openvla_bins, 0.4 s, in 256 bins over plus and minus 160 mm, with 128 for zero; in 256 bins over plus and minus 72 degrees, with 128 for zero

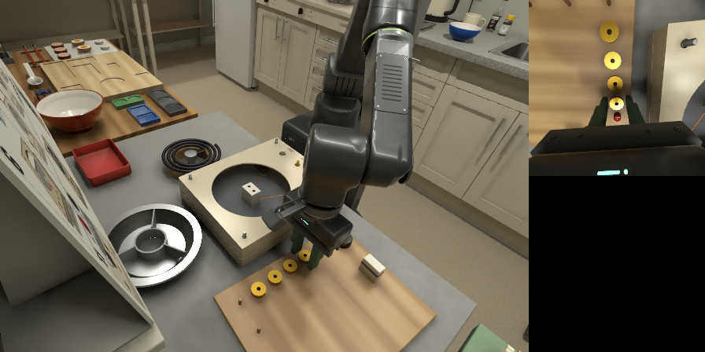R 73 142 559, -7 76 65, -64 -53 56, 31. Base. Camera 1345, 8 -76 -65

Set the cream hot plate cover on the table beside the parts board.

129 112 114 128 128 128 72 128 128 128
